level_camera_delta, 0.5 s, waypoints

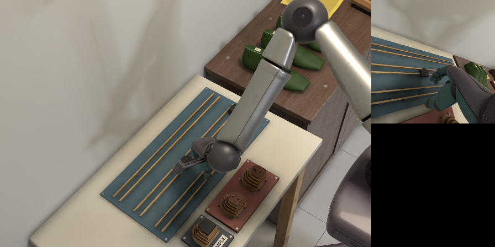R -21 1139 748, 0 100 2, -31 -2 95, 47, tips 15 16 124, 23 78 125, 6 78 126, -10 40 66, -21 39 59. Base. Camera 1211, -5 78 62, 100 6 0

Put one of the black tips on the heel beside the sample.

R449520561500434501500t499499500i500500500m500501500r500500500l500500500 B500500500
